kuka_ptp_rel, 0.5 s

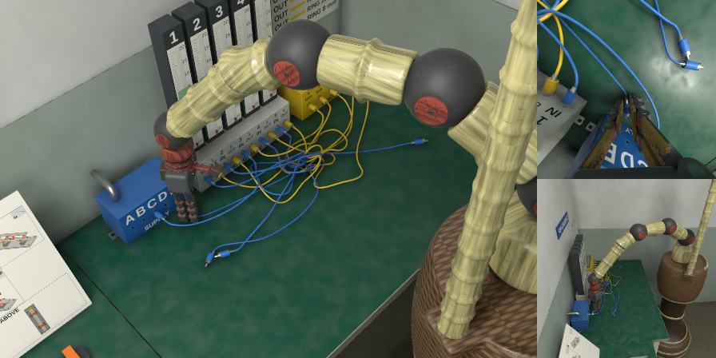R joints -41 60 21 57 0 40 -21, 594 489 24, 2 2 -100, -88 48 -1, 12. Torso joints 330. Base. Camera -396 584 1186, 64 -20 -74, -36 -93 -6

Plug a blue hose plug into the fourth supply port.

PTP_REL {A1 -1.64, A2 -1.66, A3 -0.81, A4 0.21, A5 -1.12, A6 2.52, A7 29.43}
GRIP(0.4)
